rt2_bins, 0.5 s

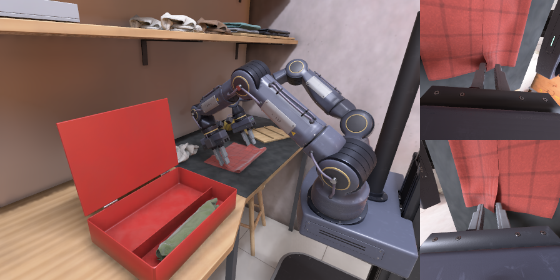R 476 -158 28, -52 0 -86, 86 -1 -52, 22. L 478 94 28, -52 0 -85, -85 1 52, 17. Base. Camera 57 845 471, 51 -77 -38, -83 -56 2

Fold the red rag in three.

0 165 132 130 128 85 128 195 164 126 130 128 85 128 194 128 128 128
